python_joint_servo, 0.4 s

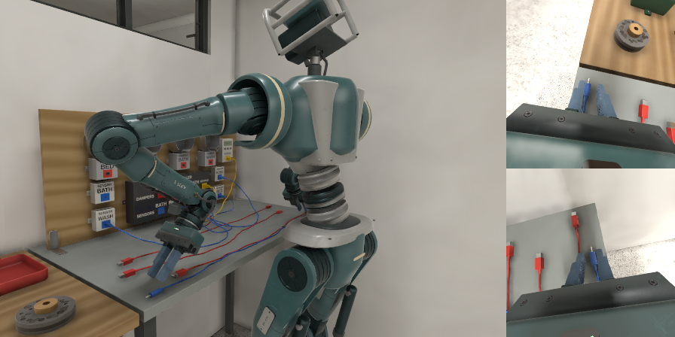R joints 80 48 -132 127 -136 99 -6, 288 -339 849, 13 -65 -75, -98 -19 0, 22. L joints 58 74 -122 136 -147 104 3, 146 422 848, -13 70 -71, 98 19 0, 22. Torso joints 452. Base. Camera -494 762 1188, 70 -70 -13, -71 -71 2
right.servo_j([1.388, 0.843, -2.300, 2.217, -2.370, 1.735, -0.110])
right.gripper.move(0.022)
left.servo_j([1.005, 1.292, -2.132, 2.367, -2.563, 1.817, 0.046])
left.gripper.move(0.022)
torso.move(0.452)
base.move(0.000, 0.000, 0.000)

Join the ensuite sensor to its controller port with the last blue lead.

right.servo_j([1.347, 0.815, -2.303, 2.164, -2.390, 1.707, -0.101])
left.servo_j([0.972, 1.254, -2.138, 2.316, -2.575, 1.786, 0.069])
